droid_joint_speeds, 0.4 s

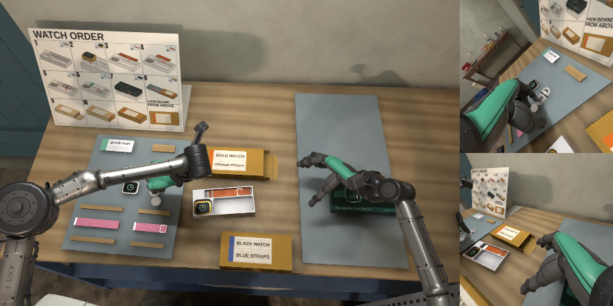R joints 73 83 -60 96 126 -54 1, 532 -318 109, -14 62 -77, 98 20 -1, 95, tips 15 -8 124, 21 101 125, 4 102 125, -12 102 122, -28 99 105. L joints 118 9 -107 82 88 -111 150, 530 48 77, 1 1 -100, -14 -99 -1, 23, tips 15 -20 124, 15 -73 126, 6 -43 75, -10 -40 66, -21 -39 60. Torso joints 172. Base. Camera 186 -154 907, 47 4 -88, 6 -100 -2

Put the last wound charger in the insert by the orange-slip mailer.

[0.00, 0.00, 0.00, 0.00, 0.00, 0.00, 0.00, 0.02, 0.000, 0.000, 0.000, 0.000, 0.000, 0.000, 0.000, 0.000, 0.000, 0.000, 0.000, 0.000, 0.000, 0.000, 0.000, 0.15, 0.05, -0.29, -0.15, 0.48, 0.04, 0.41, 0.76, 0.000, 0.000, 0.000, 0.000, 0.000, 0.000, 0.000, 0.000, 0.000, 0.000, 0.000, 0.000, 0.000, 0.000, 0.000, 0.001, 0.000, 0.000, 0.000]
